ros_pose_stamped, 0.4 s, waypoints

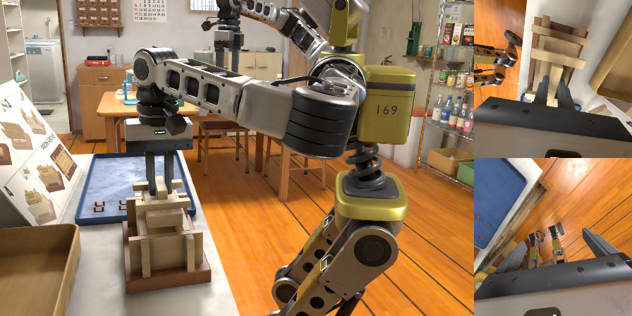R 374 -208 275, 0 0 -100, -14 -99 0, 110. L 340 418 139, 0 1 -100, 88 48 1, 17. Camera 63 1058 423, 20 -93 -31, -98 -22 2
right_pose: {position: {x: 0.3738, y: -0.2081, z: 0.2746}, orientation: {x: -0.997, y: 0.072, z: 0.000, w: 0.001}}
right_gripper: {position: 0.1100}
left_pose: {position: {x: 0.3402, y: 0.4176, z: 0.1393}, orientation: {x: -0.509, y: -0.861, z: -0.003, w: 0.001}}
left_gripper: {position: 0.0173}

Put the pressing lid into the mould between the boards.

right_pose: {position: {x: 0.3740, y: -0.2082, z: 0.2745}, orientation: {x: -0.997, y: 0.072, z: 0.000, w: 0.001}}
left_pose: {position: {x: 0.3400, y: 0.4178, z: 0.1363}, orientation: {x: -0.509, y: -0.861, z: -0.004, w: 0.001}}
left_gripper: {position: 0.0004}
